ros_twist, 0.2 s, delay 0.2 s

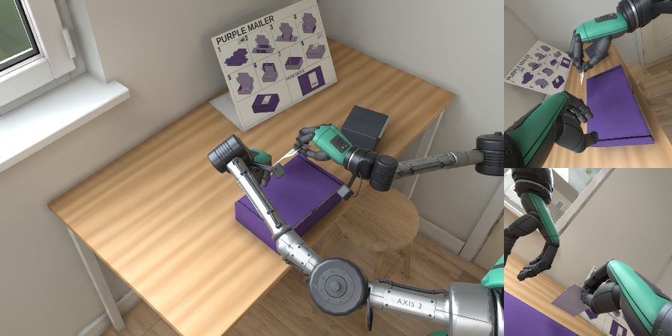R 658 90 193, 74 7 -67, 66 7 75, 0, tips 15 41 123, 21 52 125, 4 53 124, -12 47 121, -28 51 110. L 656 230 156, -5 -1 -100, -38 92 1, 24, tips 15 -27 125, 21 -66 125, 4 -66 125, -12 -67 121, -27 -69 109. Base. Camera 122 747 1014, 50 -46 -73, -67 -74 0

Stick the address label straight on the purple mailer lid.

right_twist: {linear: {x: 0.001, y: 0.010, z: -0.001}, angular: {x: 0.00, y: 0.00, z: 0.00}}
right_gripper: {position: 0.000}
right_thumb: {thumb_x: 0.000, thumb_y: 0.000, thumb_z: 0.000}
right_index: {index_x: 0.000, index_y: 0.000, index_z: 0.000}
right_middle: {middle_x: 0.000, middle_y: 0.000, middle_z: 0.000}
right_ring: {ring_x: 0.000, ring_y: 0.000, ring_z: 0.000}
right_little: {little_x: 0.000, little_y: 0.000, little_z: 0.000}
left_twist: {linear: {x: 0.000, y: 0.000, z: 0.000}, angular: {x: 0.00, y: 0.00, z: 0.00}}
left_gripper: {position: 0.024}
left_thumb: {thumb_x: 0.000, thumb_y: 0.000, thumb_z: 0.000}
left_index: {index_x: 0.000, index_y: 0.000, index_z: 0.000}
left_middle: {middle_x: 0.000, middle_y: 0.000, middle_z: 0.000}
left_ring: {ring_x: 0.000, ring_y: 0.000, ring_z: 0.000}
left_little: {little_x: 0.000, little_y: 0.000, little_z: 0.000}
cmd_vel: {linear: {x: 0.000, y: 0.000}, angular: {z: 0.00}}
